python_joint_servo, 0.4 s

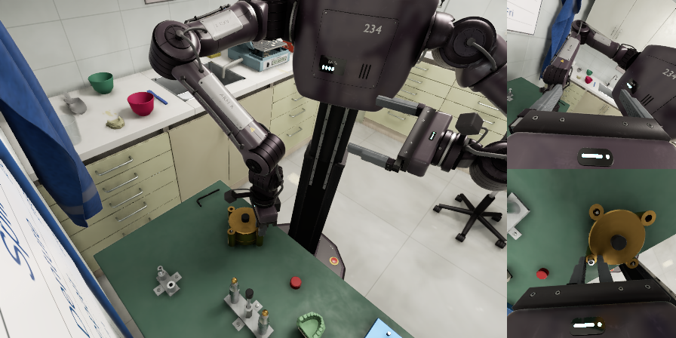R joints 88 25 -127 105 -54 -11 -139, 376 -106 957, 0 0 -100, -81 -59 0, 21. L joints 21 57 -13 122 -62 52 -104, 343 78 1338, -29 -95 -7, -87 23 44, 110. Torso joints 933. Camera 860 34 1631, -70 -25 -67, -37 93 4
right.servo_j([1.527, 0.435, -2.208, 1.831, -0.938, -0.197, -2.430])
right.gripper.move(0.021)
left.servo_j([0.364, 1.002, -0.227, 2.136, -1.077, 0.913, -1.818])
left.gripper.move(0.110)
torso.move(0.933)

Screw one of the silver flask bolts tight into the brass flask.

right.servo_j([1.651, 0.324, -2.377, 1.846, -0.796, -0.119, -2.985])
left.servo_j([0.361, 1.001, -0.224, 2.135, -1.081, 0.913, -1.823])
torso.move(0.934)
